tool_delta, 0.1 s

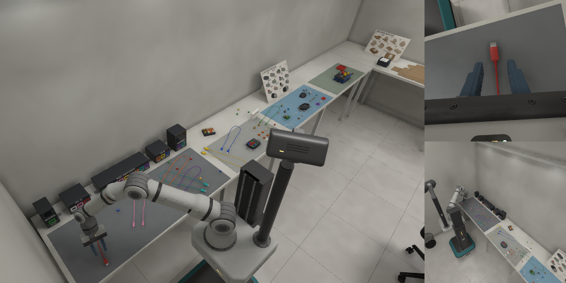R -484 1338 659, 24 91 -34, -81 0 -58, 35. Base. Camera 1419, 4 66 75, 100 -6 0

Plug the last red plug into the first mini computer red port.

R500500509500500499500
